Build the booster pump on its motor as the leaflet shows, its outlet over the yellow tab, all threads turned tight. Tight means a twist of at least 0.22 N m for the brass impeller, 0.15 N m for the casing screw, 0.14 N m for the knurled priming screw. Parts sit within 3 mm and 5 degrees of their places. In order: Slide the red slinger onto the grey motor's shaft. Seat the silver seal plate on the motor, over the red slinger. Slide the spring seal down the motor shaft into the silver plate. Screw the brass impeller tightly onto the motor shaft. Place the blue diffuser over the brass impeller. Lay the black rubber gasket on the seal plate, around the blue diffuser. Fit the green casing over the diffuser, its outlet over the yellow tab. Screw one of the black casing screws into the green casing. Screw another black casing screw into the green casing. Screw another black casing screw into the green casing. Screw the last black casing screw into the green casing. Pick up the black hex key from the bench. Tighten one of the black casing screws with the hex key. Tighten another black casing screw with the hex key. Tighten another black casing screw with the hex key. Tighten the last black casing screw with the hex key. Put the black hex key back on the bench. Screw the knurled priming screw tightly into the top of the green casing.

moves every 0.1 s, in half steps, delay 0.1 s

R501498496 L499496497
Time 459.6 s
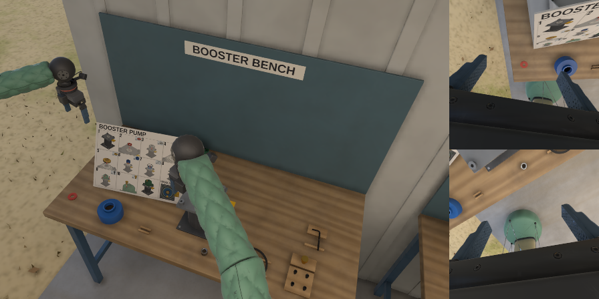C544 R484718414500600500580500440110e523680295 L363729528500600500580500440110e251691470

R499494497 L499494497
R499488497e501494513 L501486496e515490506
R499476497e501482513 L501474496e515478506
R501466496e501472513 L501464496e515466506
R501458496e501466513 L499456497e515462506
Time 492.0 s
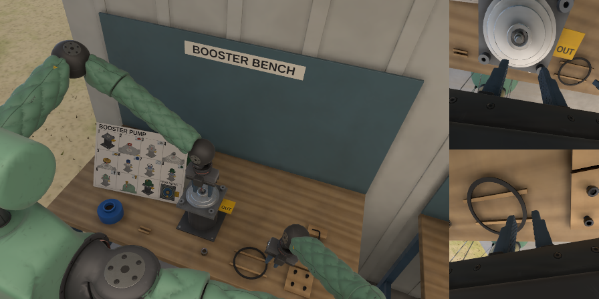C544 R557800407476597509590526466024e590679296 L493756450501600503593500464048e388643492

L504530399504500498500e578512468
L502542405504500498500
L501564428504500498500
L500586454
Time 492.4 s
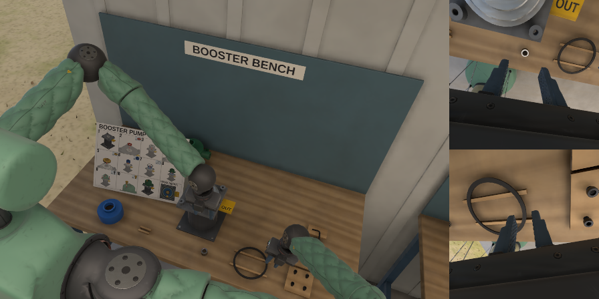C544 R558800407476597509590526466024e590679296 L495762430503600507594500465048e402643486

L499598477e547574488
L498600492501500498500e538572490
L498600496e533576491
L497594498e527578492
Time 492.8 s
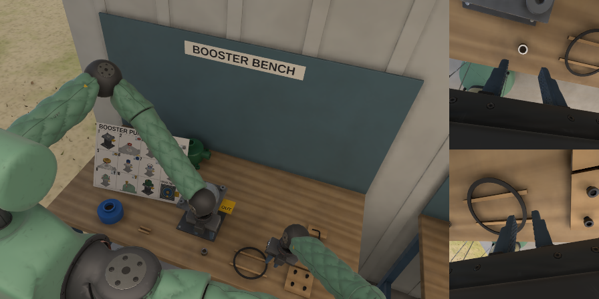C544 R557800407476597509590526466024e590679296 L495782423503600508593500465048e411656484

L498572499
L498548499e504566501
L498522499e498548503
Le495526504
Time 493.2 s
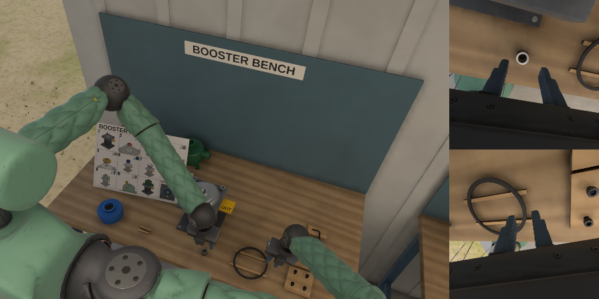C544 R557800407476597509590526466024e590679296 L495798423503600508593500464048e414669483

hold
L497498498
L497498498
L497510498
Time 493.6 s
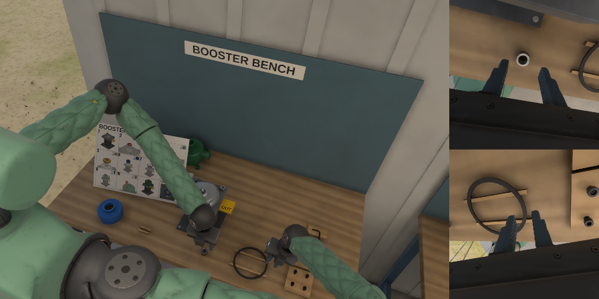C544 R557800407476597509590526466024e590679296 L495799423503600508593500464048e413671484

L497526498
L496540499
L497544501e498560499
L496536502e492564502
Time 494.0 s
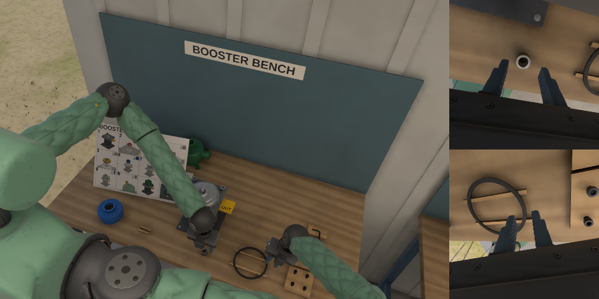C544 R557800407476597509590526466024e590679297 L495804423503600508593500464048e414675484

L497524501e488554504
Le496534499
L498500499
hold
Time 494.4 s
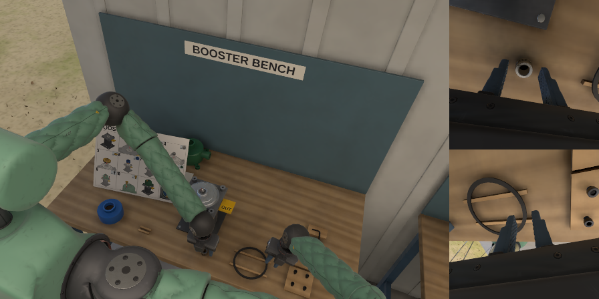C544 R557800407476597509590526466024e590679296 L495810423503600508593500465048e411685485

L498498499500500500460
L497496501500500500460
L497496501500500500460
L498498499501500498460
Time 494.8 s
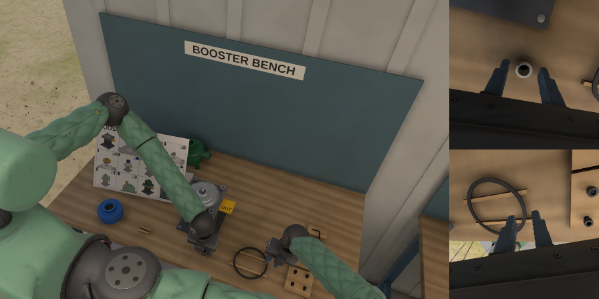C544 R557800407476597509590526466024e590679296 L495810423503600508593500464034e411685485

L498498499501500498475
hold
hold
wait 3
L497482498
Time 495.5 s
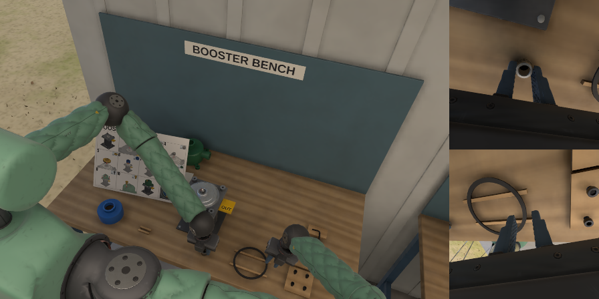C544 R557800407476597509590526466024e590679296 L495810423504600508593500464025e411685485

L497464498
L498434499e497462505
L498412499e497444505
Re502504511 L497396501e490434508
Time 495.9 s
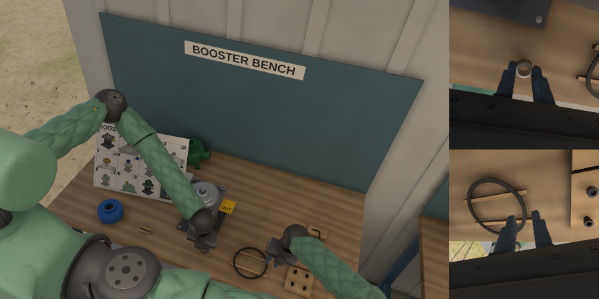C544 R557800407476597509590526466024e590679296 L495804423504600509593499464025e410680486

L496394502e485438507
Re504498515 L498390511e480436508
L495396518e474440509
L495396528e469440510
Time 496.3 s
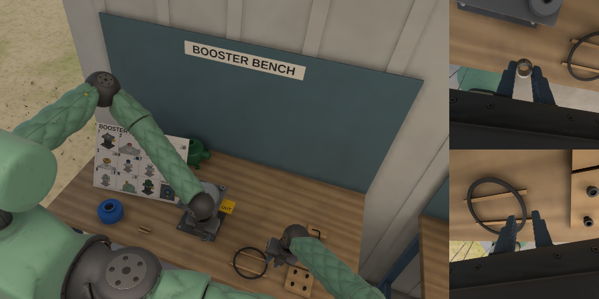C544 R557801406476597509590526466024e590680296 L495782424504600509593500464025e406665488

L494404540e463448511
L495416557e458454512
L492428575
L492442589
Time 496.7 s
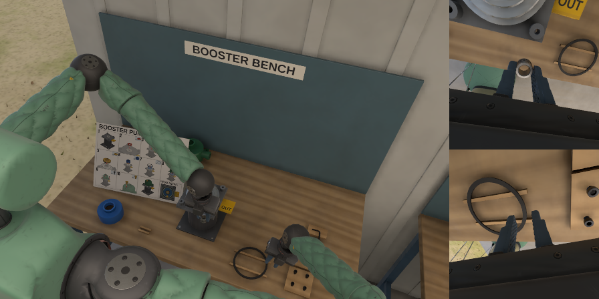C544 R557800407476597509590526466024e590679296 L494762433504600509593500464025e397652490

L490458593
L491470598e453496516
L491482591e462502513
L493496570e480512508
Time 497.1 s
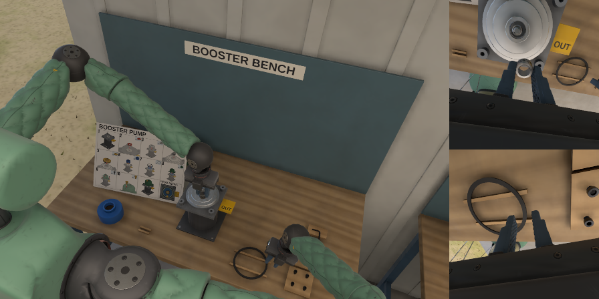C544 R557800407476597509590526466024e590679296 L492753452504600508593499464025e384647494

L494510540e497520505
L498508518
L497502505
hold
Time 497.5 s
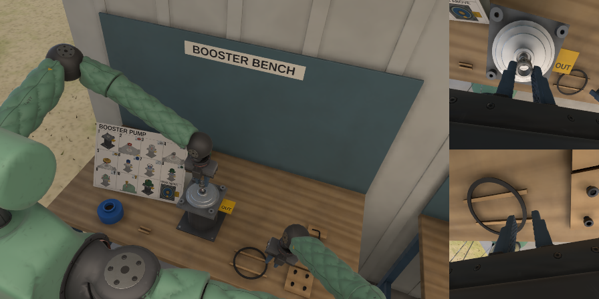C544 R557800407476597509590526466024e590679296 L492754463504600508593500464025e380648496

hold
L497506498
L498516499499500502500
L498524499
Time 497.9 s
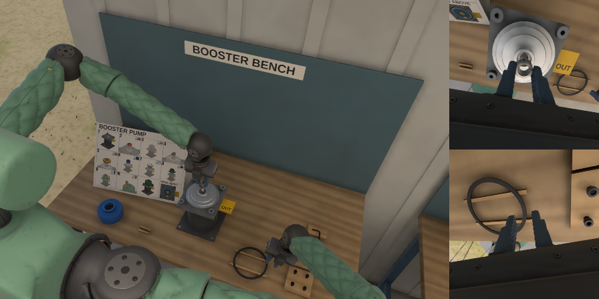C544 R557800407476597509590526466024e590679296 L492755463504600508593500464025e380648496

L498526499
L497522498
L497514498499500497510
L497506498499500497508
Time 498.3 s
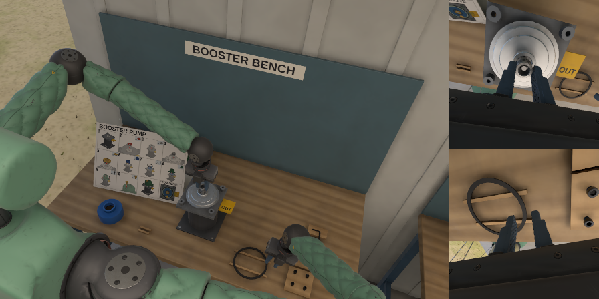C544 R557800407476597509590526466024e590679296 L492760463503600508593500464025e381652496

L497502498500500500500
hold
hold
hold
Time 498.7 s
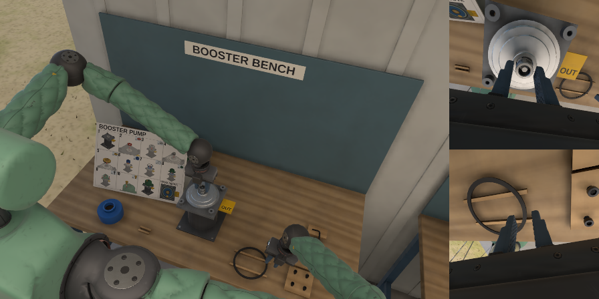C544 R557800407476597509590526466024e590679296 L492761463503600508593500464033e381653496

L497496501
hold
hold
L497490498496500502500
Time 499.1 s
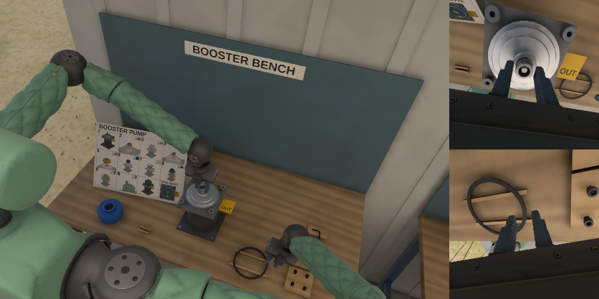C544 R557800407476597509590526466024e590679296 L492761463503600508593500464033e381653496

L497482498491500503500e506506499
L498476499488500504500
L498478499491500503500
L497486498493500503500
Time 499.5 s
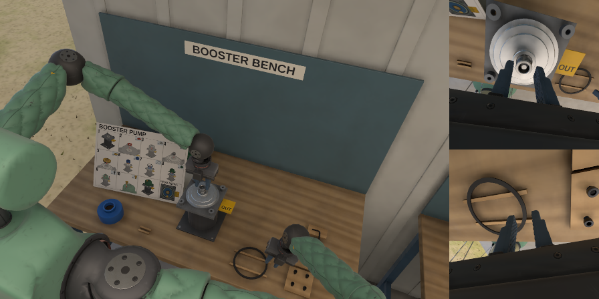C544 R557800407476597509590526466024e590679296 L492758463501600501593500464033e380653497

hold
hold
L498496499500500500485
hold
hold
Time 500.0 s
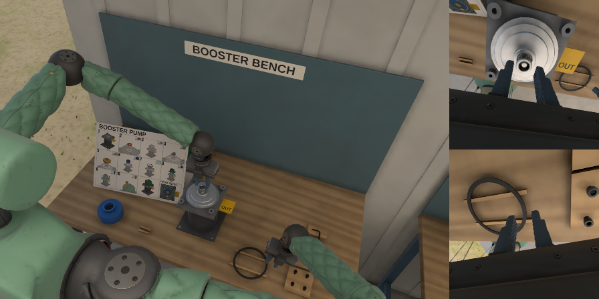C544 R557800407476597509590526466024e590679296 L492757463500600499593500464033e379653497

hold
L497498498
L497506498
L497516498
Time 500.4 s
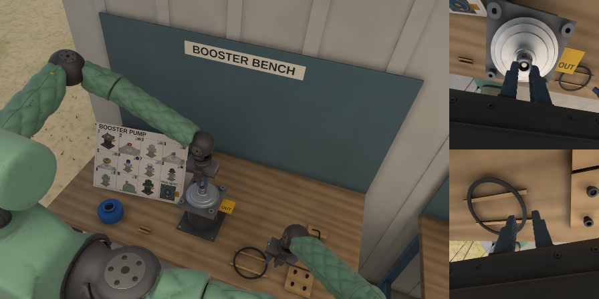C544 R557800407476597509590526466024e590679296 L492757463500600499593500464018e379653497

L498520499
L498522499
L497526498
L497530498
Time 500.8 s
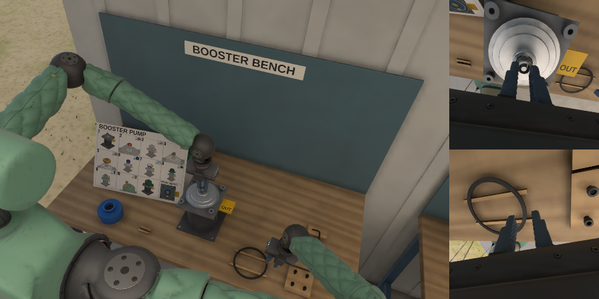C544 R557800407476597509590526466024e590679296 L492761463500600499593500464018e380656497

L496532499
L496530499e519520496
L500500500
hold
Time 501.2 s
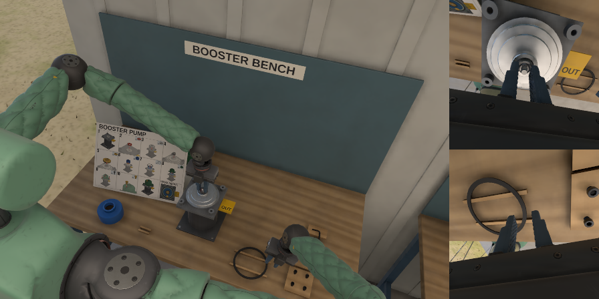C544 R557801407476597509590526466024e590679296 L492763463500600499593500464018e380657497

hold
hold
hold
L496480499
L493464503500500500540
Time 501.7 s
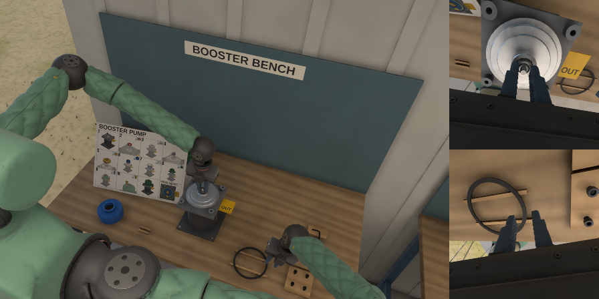C544 R557800407476597509590526466024e590679296 L492763463500600499593500464018e381658497

L477450526
L457448548e453478509
L440454573e433480512
L432464582e429490512
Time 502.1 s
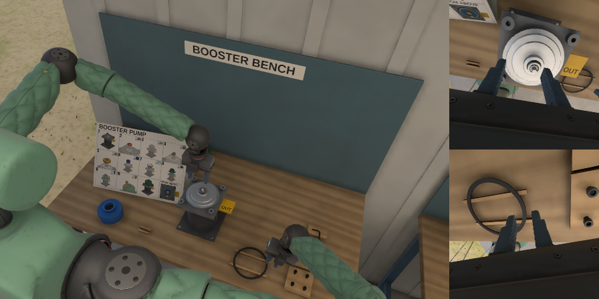C544 R557800407476597509590526466024e590679296 L486754470500600499593500464058e373653498

L428470587e424496511
L431472586e428500509
L430470588e428496506
L428472587e432500504
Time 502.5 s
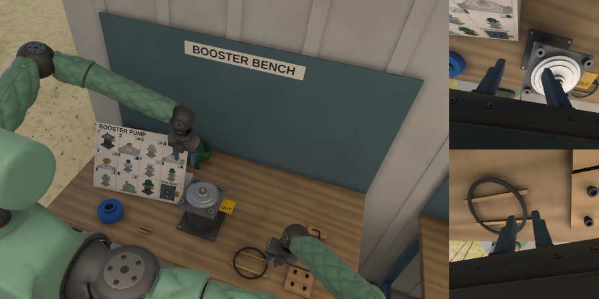C544 R557800407476597509590526466024e590679296 L472748488500600499593500464058e355649500

L427476588e436502502
L429478589e437504500
L429484589e442506499
L427488588e448508498
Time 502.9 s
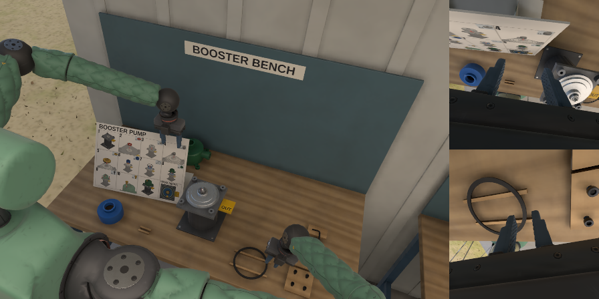C544 R557800407476597509590526466024e590679296 L457743507500600499593500464058e338648500

L428492587e451512498
L428496587e455518498
L426498590e462518498
L426502590e465518498
